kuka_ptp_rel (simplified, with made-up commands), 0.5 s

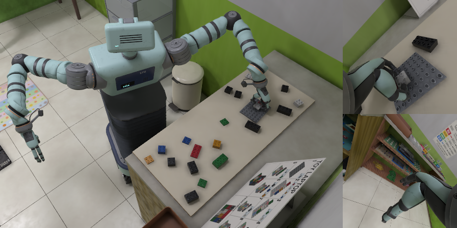R joints -56 50 66 134 107 -63 11, 264 -498 823, 0 0 -100, 100 0 0, 81, tips 13 -10 103, 18 89 104, 3 90 105. L joints 115 124 -108 115 -113 60 -153, 455 503 847, -10 -12 -99, -91 -38 14, 16, tips 14 -19 91, 15 -59 91, 5 -37 56. Torso joints 111. Base. Camera 1049 -216 1892, -55 24 -80, 41 91 0

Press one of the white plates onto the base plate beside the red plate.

L: PTP_REL {A1 -0.45, A2 -0.37, A3 -0.39, A4 -0.82, A5 0.93, A6 -0.07, A7 -0.55}
L: GRIP(1.3)
